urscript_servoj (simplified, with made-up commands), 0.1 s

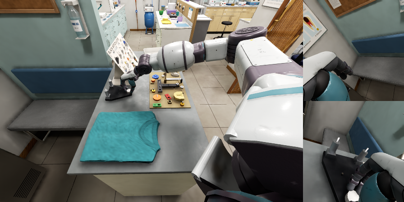R joints 112 73 -108 105 67 -33 28, 718 -409 41, 6 3 -100, 96 27 7, 21, tips 20 37 153, 35 77 154, 9 80 154. L joints 107 39 -45 106 61 -111 49, 719 175 468, 1 0 -100, -100 0 -1, 119, tips 22 14 152, 30 -130 154, 6 -130 154. Torso joints 483. Base. Head -47 45. Camera 168 -58 568, 48 -51 -71, -73 -68 0
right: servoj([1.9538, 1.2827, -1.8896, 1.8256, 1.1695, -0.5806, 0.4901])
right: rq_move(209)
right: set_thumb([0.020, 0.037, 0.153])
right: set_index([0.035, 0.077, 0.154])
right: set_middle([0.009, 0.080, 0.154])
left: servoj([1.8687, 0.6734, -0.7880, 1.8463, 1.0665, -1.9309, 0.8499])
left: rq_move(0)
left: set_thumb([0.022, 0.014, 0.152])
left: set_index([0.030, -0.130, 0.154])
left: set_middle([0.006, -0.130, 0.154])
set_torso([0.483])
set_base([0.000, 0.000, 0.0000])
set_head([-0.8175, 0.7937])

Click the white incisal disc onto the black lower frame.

right: servoj([1.9413, 1.2762, -1.8942, 1.8149, 1.1667, -0.5700, 0.4910])
right: rq_move(242)
right: set_thumb([0.023, 0.064, 0.143])
right: set_index([0.032, 0.064, 0.150])
right: set_middle([0.008, 0.067, 0.149])
left: servoj([1.8712, 0.6699, -0.7900, 1.8410, 1.0645, -1.9306, 0.8481])
set_base([0.000, 0.000, 0.0003])
